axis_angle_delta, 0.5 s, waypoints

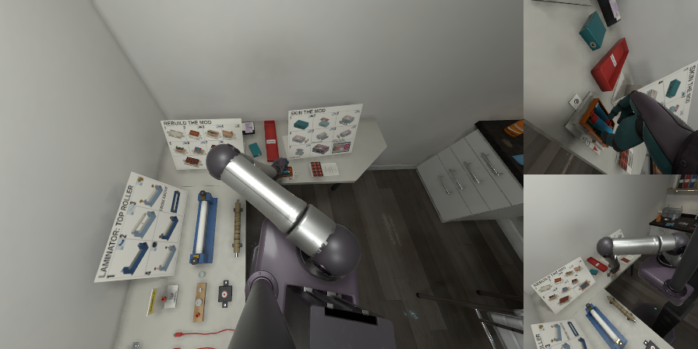R 500 116 871, 11 -49 -86, 98 21 0, 14, tips 15 27 124, 15 67 126, 7 44 74, -10 40 66, -22 40 59. Base. Camera 4 166 1770, 45 7 -89, 16 -99 0

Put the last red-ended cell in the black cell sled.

position: 0.0 -0.4 1.9; rotation: 0.97 0.25 -0.03 6.9; gripper: 1.3; thumb: 0.0 0.0 0.0; index: 0.0 0.0 0.0; middle: 0.0 0.0 0.0; ring: 0.0 0.0 0.0; little: 0.0 0.0 0.0
base: 0.0 0.0 0.0
